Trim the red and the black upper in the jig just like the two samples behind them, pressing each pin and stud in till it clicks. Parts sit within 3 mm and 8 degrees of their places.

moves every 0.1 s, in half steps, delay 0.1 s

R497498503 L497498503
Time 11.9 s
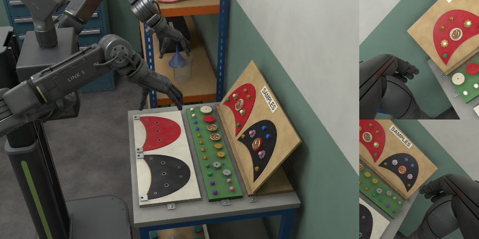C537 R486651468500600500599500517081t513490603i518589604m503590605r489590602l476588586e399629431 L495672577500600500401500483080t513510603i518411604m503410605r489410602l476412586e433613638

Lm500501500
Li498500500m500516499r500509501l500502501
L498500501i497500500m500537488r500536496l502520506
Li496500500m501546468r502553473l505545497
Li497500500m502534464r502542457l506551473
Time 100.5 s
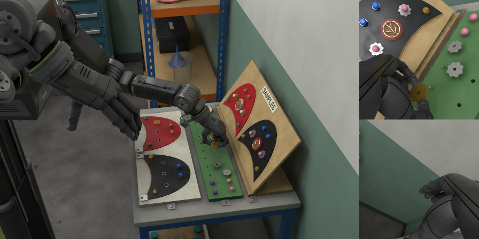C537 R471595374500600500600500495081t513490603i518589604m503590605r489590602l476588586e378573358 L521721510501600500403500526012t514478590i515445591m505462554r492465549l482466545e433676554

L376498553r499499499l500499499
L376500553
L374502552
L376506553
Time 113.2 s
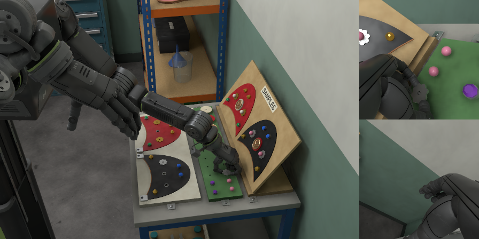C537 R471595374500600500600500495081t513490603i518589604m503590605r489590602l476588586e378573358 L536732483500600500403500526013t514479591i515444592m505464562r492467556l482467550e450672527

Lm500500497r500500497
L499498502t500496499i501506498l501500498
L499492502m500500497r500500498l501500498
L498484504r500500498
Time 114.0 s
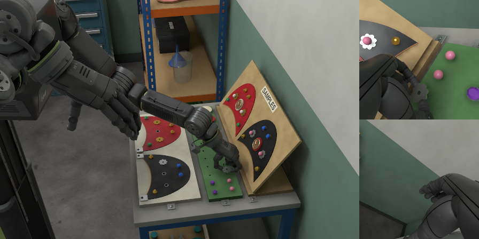C537 R471595374500600500600500495081t513490603i518589604m503590605r489590602l476588586e378573358 L536727483500600500404500528011t514479591i515445592m505464556r492467550l482467546e450672529

L439458488499538502500
L408470479499542502500m500499499r499499499l500499499
L380482472499544502500
L366492468500546500500e442522559
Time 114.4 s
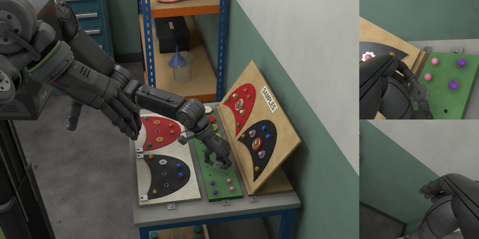C537 R471595374500600500600500495081t513490603i518589604m503590605r489590602l476588586e378573358 L523721480500600501413500549012t514478591i515445592m505463555r491465549l482466544e443675538

L362498468499546502500
L361506470499546502500
L369518472499544502500
L382532473499544502500
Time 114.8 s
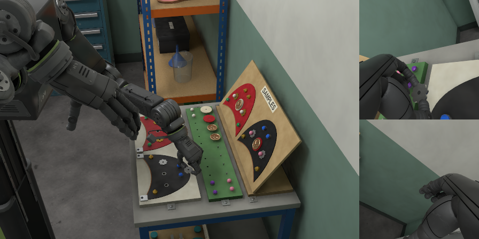C537 R471595374500600500600500495081t513490603i518589604m503590605r489590602l476588586e378573358 L497722474501600501431500573012t514478591i515445592m505463554r491465549l482466544e434678547

L412544479499544502500
L444550488499542502500
L475536497499530502500
L491520500
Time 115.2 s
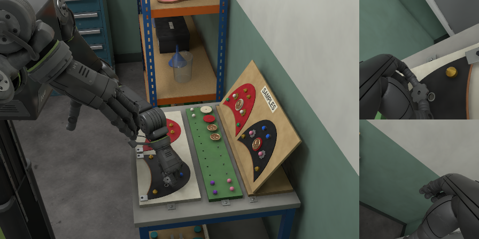C537 R471595374500600500600500495081t513490603i518589604m503590605r489590602l476588586e378573358 L488729472500600501449500586012t514478591i515445592m505463554r491465549l482466544e432678550

hold
hold
hold
L496500503
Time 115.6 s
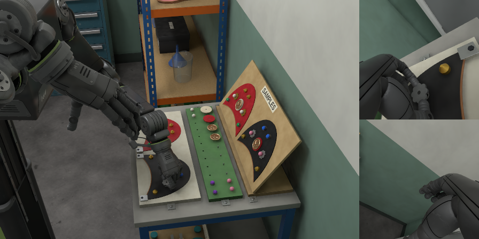C537 R471595374500600500600500495081t513490603i518589604m503590605r489590602l476588586e378573358 L488730472500600500450500586012t514478591i515445592m505463554r491465549l482466544e432678550

L496504503
L496506503500502500500
L497508501
hold
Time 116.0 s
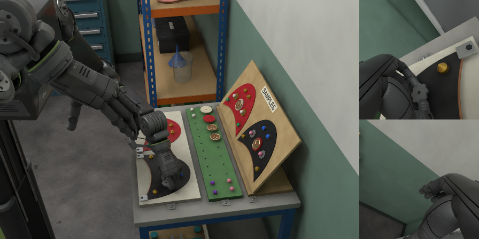C537 R471595374500600500600500495081t513490603i518589604m503590605r489590602l476588586e378573358 L488731472500600500450500587012t514478591i515445592m505463554r491465549l482466544e432678550

hold
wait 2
L498498504t500498499i501503499
Lt500501500i500501500
L499496502i500499500
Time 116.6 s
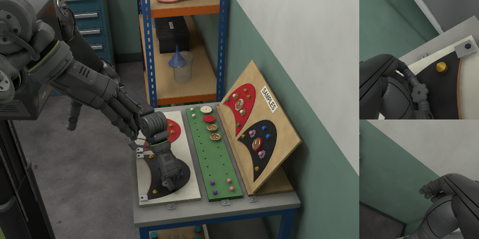C537 R471595374500600500600500495081t513490603i518589604m503590605r489590602l476588586e378573358 L488731472500600500450500587012t514479591i515445592m505463554r491465549l482466544e432678550

Lt500502500i500499500
Lt500502500i500498500
L499496502t499503500i499497500
L498488504t499508500i499491499m500501503r500500502l500500501
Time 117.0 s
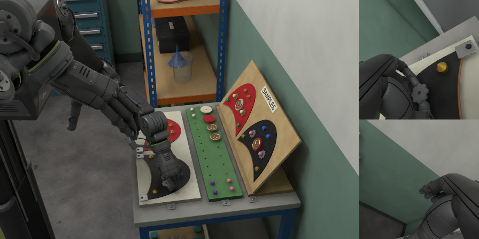C537 R471595374500600500600500495081t513490603i518589604m503590605r489590602l476588586e378573358 L488731472500600500450499587017t514482591i514442592m505463554r491465549l482466544e432678550

L498478504t499512502i499487501m500500505r500502503l500500503
L502464510498496499500t499514508i499485507m500500505l500501502
L507454521498492499500t499509506m500500504r500501503l500500501
L520454550500490500500m500500503l500500501
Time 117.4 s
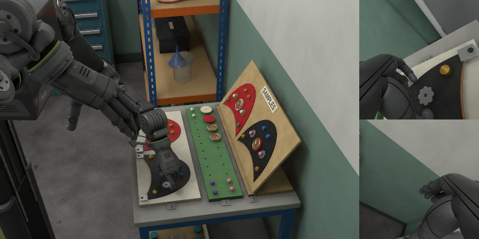C537 R471595374500600500600500495081t513490603i518589604m503590605r489590602l476588586e378573358 L489726473500600500449500586039t512496597i513425598m505463560r491467552l482466546e432677552

L533462578500490500500t500501501i500499501
L544476602500490500500m500500501r500500502l500500501
L550488616500490500500l500500501
L554494622500490500500l500500501
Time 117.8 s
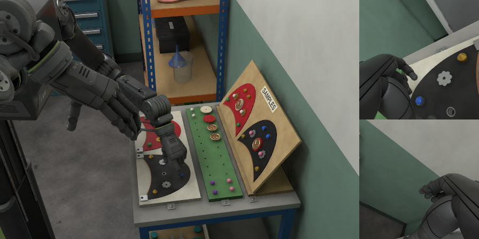C537 R471595374500600500600500495081t513490603i518589604m503590605r489590602l476588586e378573358 L494721485500600500444500583041t512497598i513424599m505463562r491467554l481466547e433673562

L553498624500490500500r500499501l500500501
L553498624500490500500
L553498624500490500500l501500501
L554500622500490500500
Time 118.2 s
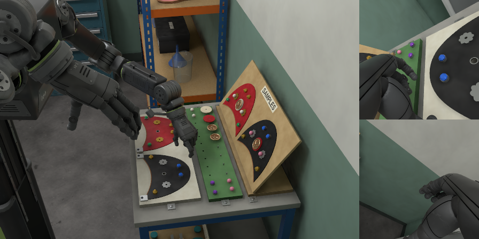C537 R471595374500600500600500495081t513490603i518589604m503590605r489590602l476588586e378574358 L505721509500600500439500579041t513497599i513424599m505463562r491466555l481466549e433666572

L554498622501488498500
L554498622501488498500l500501501
L553498624501490498500
L553500624500490500500
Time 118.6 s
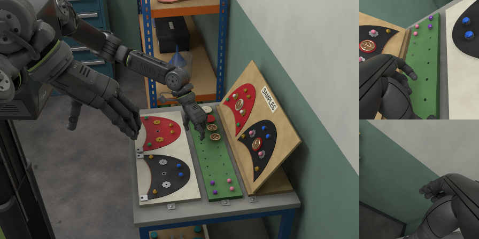C537 R471595374500600500600500495081t513490603i518589604m503590605r489590602l476588586e378574358 L513721527500600500434500576041t513497599i513424599m505463562r491466556l482467550e434660578

L554500622500490500500
L550508616500488500500
L546516602501488498500
L532530576503490499500
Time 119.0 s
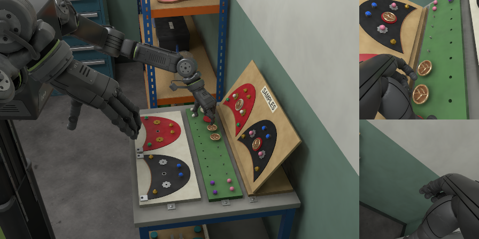C537 R471595374500600500600500495081t513490603i518589604m503590605r489590602l476588586e378574358 L522722548500600499430500571041t513497599i513424599m505463562r491466556l482467550e438658578

L519536547503490499500
L507528521
L501516507
hold
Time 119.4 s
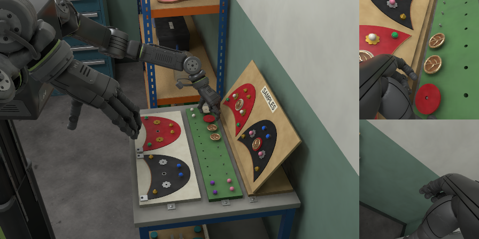C537 R471595374500600500600500495081t513490603i518589604m503590605r489590602l476588586e378574358 L526727556500600500426500568041t513497599i513424599m505463562r491466556l482467550e441659575

hold
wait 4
L500498500
hold
hold
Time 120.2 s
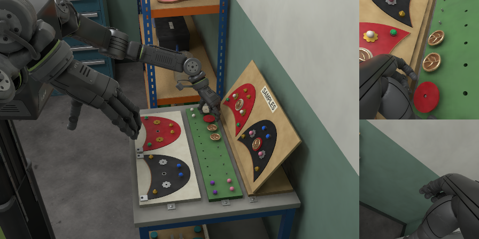C537 R471595374500600500600500495081t513490603i518589604m503590605r489590602l476588586e378573358 L526727556500600500426500568041t513497599i513424599m505463562r491466556l482467550e441659575

hold
L498508499t500498497i500503497
L498518499t500496494i500505494
L498524499t500496494i500504494
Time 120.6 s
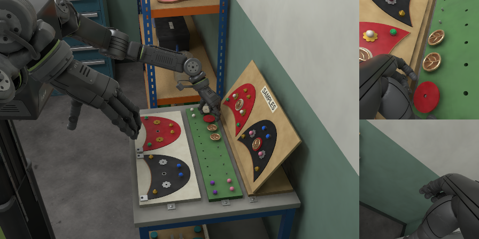C537 R471595374500600500600500495081t513490603i518589604m503590605r489590602l476588586e378573358 L526729556500600500426500568035t513494594i513429595m505463562r491466556l482467550e442659574

L498520499t500496495i500504495
L497512501t500495497i500504498
L497506501t500494498i500505499
Li501505500
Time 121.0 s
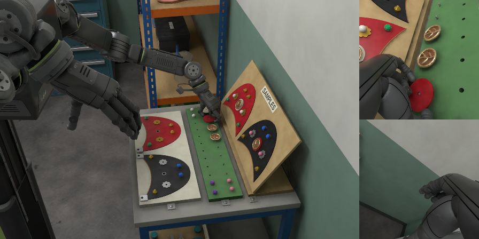C537 R471595374500600500600500495081t513490603i518589604m503590605r489590602l476588586e378573358 L526731556500600500426500568027t513488590i513434591m505463562r491466556l482467550e442660572

Lt501495500i501505500
Lt500499500i500502499
Lt500496500i500504499m500500498r500500498l501500498
Lm500500497
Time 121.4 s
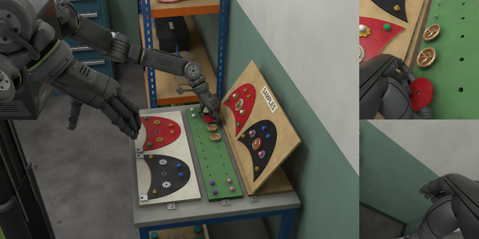C537 R471595374500600500600500495081t513490603i518589604m503590605r489590602l476588586e378573358 L526732556500600500426500568026t513487591i513435591m505463561r491466555l482467549e442660572

Lt501495499i501505499r500500497
L497492501m500500497l501500498
L497484501r500500498
L497474501m500500497r500500498l500500498
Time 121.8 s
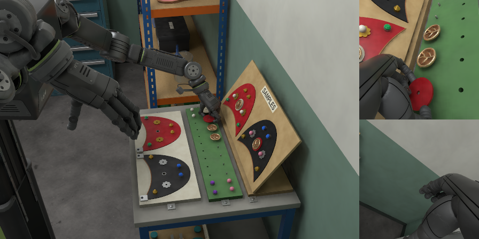C537 R471595374500600500600500495081t513490603i518589604m503590605r489590602l476588586e378573358 L526731556500600500426500568025t513486590i514435591m505463558r492466552l483467547e442660573

L496468498
L494460490m500500498r500500498l500500498
L485456477
L470460452
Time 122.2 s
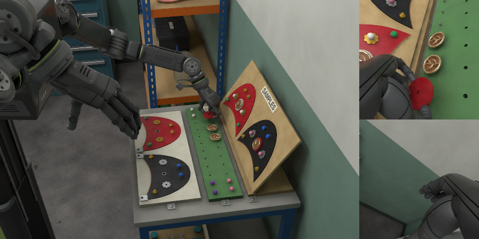C537 R471595374500600500600500495081t513490603i518589604m503590605r489590602l476588586e378573358 L526725555500600501426500568025t514486590i514435591m505463555r492466550l482467545e440658577

L453468423
L440482399m500499499r500499499l500499500
L434490390
L430496383497500501500
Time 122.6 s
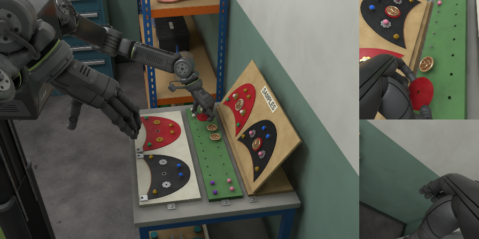C537 R471595374500600500600500495081t513490603i518589604m503590605r489590602l476588586e378573358 L517721540500600501426500567025t514486590i514435591m505462554r492466549l482466544e433659580

L431498382
L431500382
L431498382r500499499l500499499
L430498383
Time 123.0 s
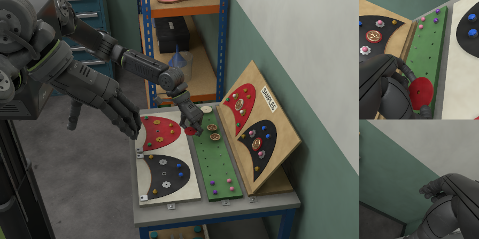C537 R471595374500600500600500495081t513490603i518589604m503590605r489590602l476588586e378573358 L504721517500600500426500567025t514486590i514435591m505462554r492465549l482466544e429664577

L430500383
L431500382
L432504384
L437516391
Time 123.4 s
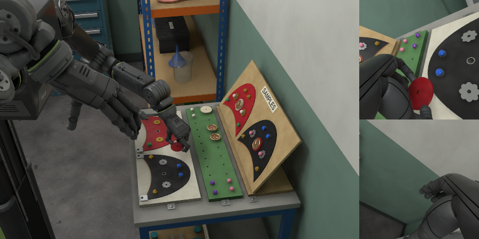C537 R471595374500600500600500495081t513490603i518589604m503590605r489590602l476588586e378573358 L494721499500600500426500567025t514486590i514435591m505462554r492465548l482465544e425672568

L444530406
L457544432
L473546460
L486534482
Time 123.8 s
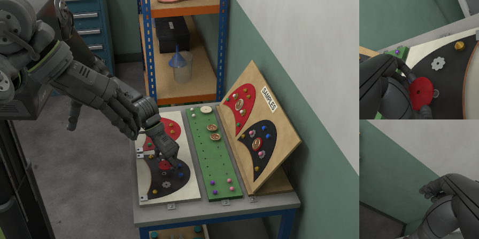C537 R471595374500600500600500495081t513490603i518589604m503590605r489590602l476588586e378573358 L486727485500600500426500567025t514486590i514435591m505462554r492465548l482465544e421678558

hold
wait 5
L498498504
hold
hold
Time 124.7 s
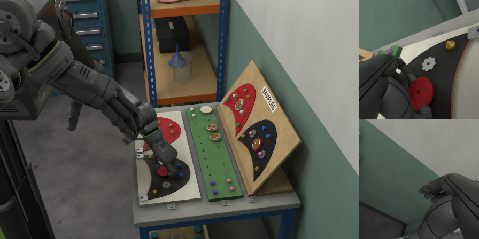C537 R471595374500600500600500495081t513490603i518589604m503590605r489590602l476588586e378573358 L485729485500600500426500567025t514486590i514435591m505462554r492465548l482465544e421679558

hold
L498502504
L498506504
L498508504
L499508502
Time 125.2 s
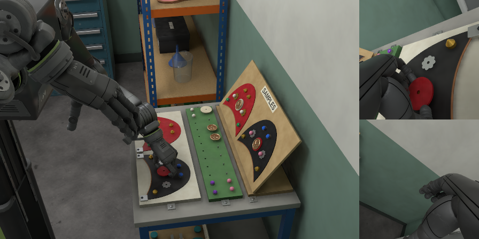C537 R471595374500600500600500495081t513490603i518589604m503590605r489590602l476588586e378573358 L485730485500600500426500567025t514486590i514435591m505462554r492465548l482465544e420679558

hold
hold
Lt499496499
hold
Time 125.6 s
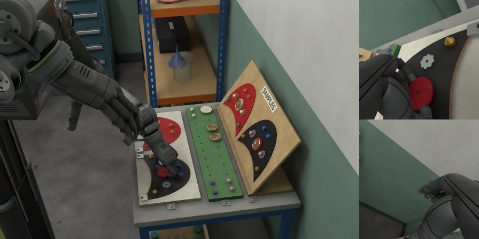C537 R471595374500600500600500495081t513490603i518589604m503590605r489590602l476588586e378573358 L486731485500600500426500567025t513486590i514435591m505462554r492465548l482465544e420679557

hold
Lt500498500i500503500
L497498501t501500500i500501500
Lt500501500i500499500
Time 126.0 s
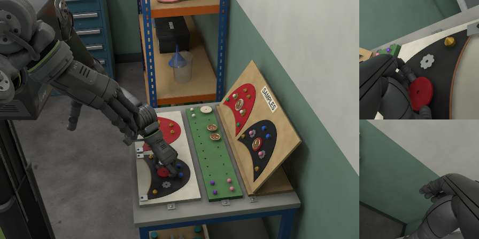C537 R471595374500600500600500495081t513490603i518589604m503590605r489590602l476588586e378573358 L486731485500600500426500567026t513487591i513434592m505462554r492465548l482465544e420679557

Lt500502500i500498500
L499496502t499502500
L499494502t500503501i500498500
L498486504t500508507i500492507m500501503r500501502l500500501
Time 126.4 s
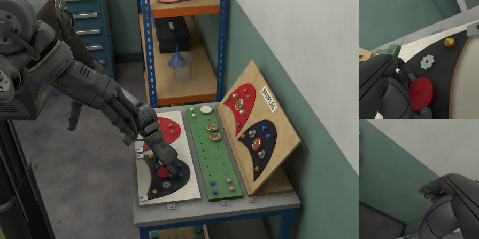C537 R471595374500600500600500495081t513490603i518589604m503590605r489590602l476588586e378573358 L486730485500600500426500567031t513490591i513431592m505462554r492465548l482465544e421679557

L498478504i499492507m500501505r500501504l500500503
L502464510500498500500m500501506r500501503l500502504
L507456521500494500500t500503502m500500505l500501502
L519454552500492500500r500500502l501502503
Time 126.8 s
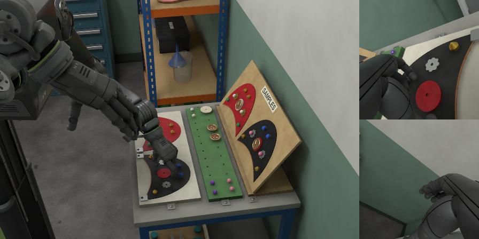C537 R471595374500600500600500495081t513490603i518589604m503590605r489590602l476588586e378573358 L486726486500600500425500567040t513497598i512424599m505463561r492466552l482467547e421678559

L534462581500490500500
L544476606500492500500
L551488619500492500500r500500502l500500501
L553496624500492500500
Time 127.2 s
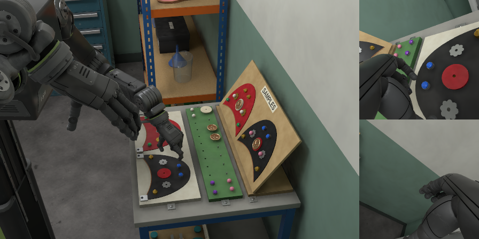C537 R471595374500600500600500495081t513490603i518589604m503590605r489590602l476588586e378573358 L494721504500600500422500562041t513498598i512424599m505463562r492466554l482468549e422672569

L555498625500490500500
L555498625501490498500
L554498627501490498500
L552498626500492500500
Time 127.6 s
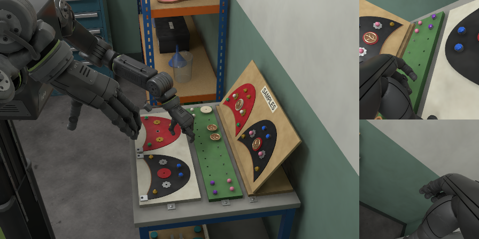C537 R471595374500600500600500495081t513490603i518589604m503590605r489590602l476588586e378573358 L503721523500600500419500558041t513498598i512424599m505463562r492466555l482468550e424664579

L554498627500492500500
L555498625500490500500
L555498625501490498500
L555498625501490498500
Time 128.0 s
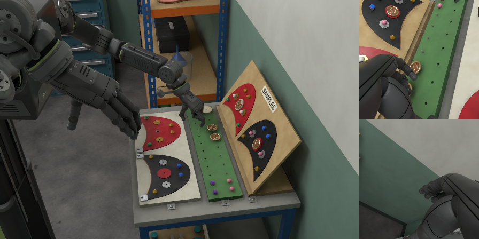C537 R471595374500600500600500495081t513490603i518589604m503590605r489590602l476588586e378573358 L512721544499600500416500554041t513498598i512424599m505463562r492466555l482468550e427657584

L553500624501492498500
L549508618500490500500
L545516604500490500500
L533528578501490498500
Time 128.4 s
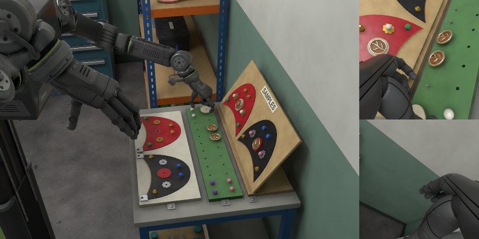C537 R471595374500600500600500495081t513490603i518589604m503590605r489590602l476588586e378573358 L522722567500600499413500549041t513498598i512424599m505463562r492466555l482468550e432655584

L520536550503492499500
L508530524
hold
hold
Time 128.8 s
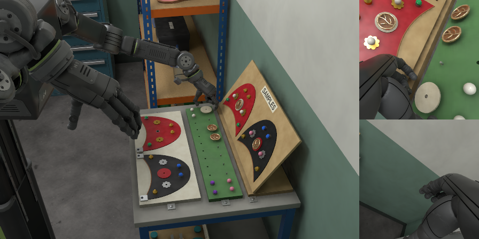C537 R471595374500600500600500495081t513490603i518589604m503590605r489590602l476588586e378573358 L524727571500600500411500546041t513498598i512424599m505463562r492466555l482468550e436657580

hold
hold
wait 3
L499498497
hold
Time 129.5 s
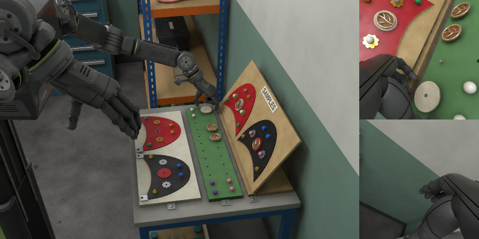C537 R471595374500600500600500495081t513490603i518589604m503590605r489590602l476588586e378573358 L524727571500600500411500546041t513498598i512424599m505463562r492466555l482468550e436657580

hold
hold
L498510499t499497497i500503497
L498520499t499495494i500505494
L498524499i500505494
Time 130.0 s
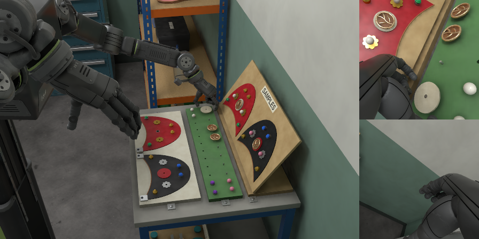C537 R471595374500600500600500495081t513490603i518589604m503590605r489590602l476588586e378573358 L524728571500600500411500546037t512495595i512427595m505463562r492466555l482468550e436658579

L497522501t500496495i500505496
L497514501t501495497i501505498
Lt501495498i501504499
Lt501495500i501505500
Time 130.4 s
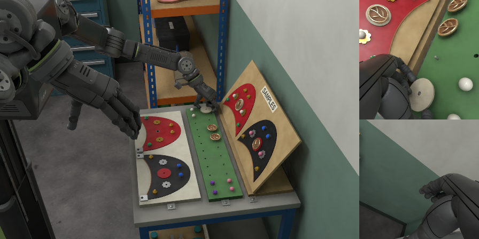C537 R471595374500600500600500495081t513490603i518589604m503590605r489590602l476588586e378573358 L524731571500600500411500546029t513489591i513433591m505463562r492466555l482468550e437659578

Li500501500
Lt500498500i500502500
Lt500496499i500504499m500500497r500500498l501499498
hold
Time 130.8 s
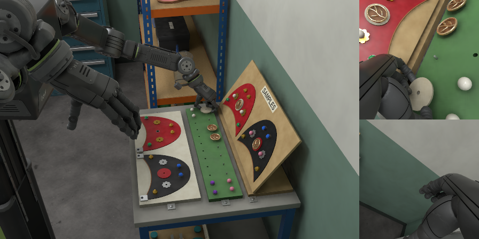C537 R471595374500600500600500495081t513490603i518589604m503590605r489590602l476588586e378573358 L524732571500600500411500546026t513487591i513434591m505463561r492466554l482467549e437659578

Lt500496499i501505499r500500498l501500498
L498492499m500500497r500500498l500500498
L498484499r500500498l500500498
L498474499m500500497r500500498l500500498
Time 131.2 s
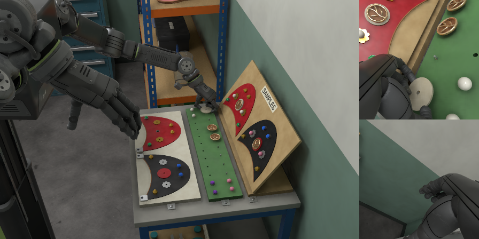C537 R471595374500600500600500495081t513490603i518589604m503590605r489590602l476588586e378573358 L524731571500600500411500546025t513487590i514434591m505463558r492466552l483467547e437658578

L496468498
L489460495m500500498r500500498l500499498
L478456489498502499500
L453460473498504499500
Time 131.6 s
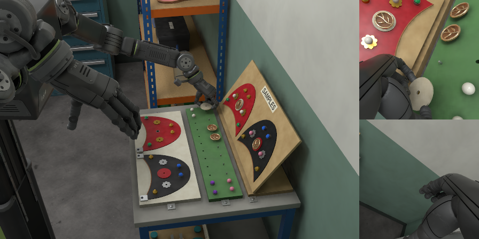C537 R471595374500600500600500495081t513490603i518589604m503590605r489590602l476588586e378573358 L524726570500600500411500546025t513487590i514434591m505463555r492466550l482466545e434656582

L429470454r499499499
L406482438500504500500
L396490431500504500500
L389496426499506502500
